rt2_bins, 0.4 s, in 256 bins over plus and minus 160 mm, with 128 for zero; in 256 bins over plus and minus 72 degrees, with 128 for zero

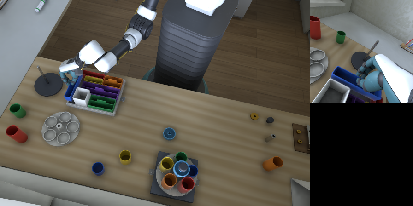R 613 -359 843, 22 1 -98, 27 -96 5, 0, tips 14 40 124, 24 53 125, 6 53 125, -10 43 56, -22 42 51. Base. Camera 973 168 1737, -45 -14 -88, -45 89 8

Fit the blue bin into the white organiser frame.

0 125 130 117 128 128 128 255 128 128 128 128 128 128 128 128 128 128 128 128 128 128 128 128 128 128
